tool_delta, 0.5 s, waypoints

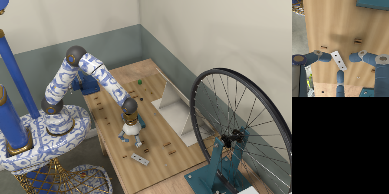R -109 1038 835, 0 100 0, 100 0 3, 44, tips 0 -30 134, 26 15 133, -26 15 133. Base. Camera 1140, -3 66 75, 100 4 0

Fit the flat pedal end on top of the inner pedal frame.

R474484559500500571501t500500499i500500500m500500500 B500500500
